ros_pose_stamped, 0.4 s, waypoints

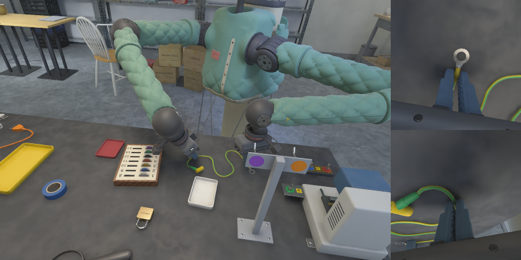R 639 333 16, -49 5 -87, -11 -99 1, 3. L 519 487 12, 0 0 -100, 92 -38 0, 9. Camera 1054 768 560, -56 -59 -58, -74 67 4
right_pose: {position: {x: 0.6391, y: 0.3329, z: 0.0156}, orientation: {x: -0.965, y: 0.056, z: 0.257, w: 0.010}}
right_gripper: {position: 0.0030}
left_pose: {position: {x: 0.5190, y: 0.4869, z: 0.0121}, orientation: {x: 0.831, y: 0.557, z: -0.001, w: 0.001}}
left_gripper: {position: 0.0085}

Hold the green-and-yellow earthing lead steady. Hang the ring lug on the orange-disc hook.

right_pose: {position: {x: 0.6390, y: 0.3326, z: 0.0192}, orientation: {x: -0.965, y: 0.056, z: 0.257, w: 0.010}}
right_gripper: {position: 0.0000}
left_pose: {position: {x: 0.5190, y: 0.4876, z: 0.0220}, orientation: {x: 0.833, y: 0.553, z: -0.002, w: -0.002}}
left_gripper: {position: 0.0000}
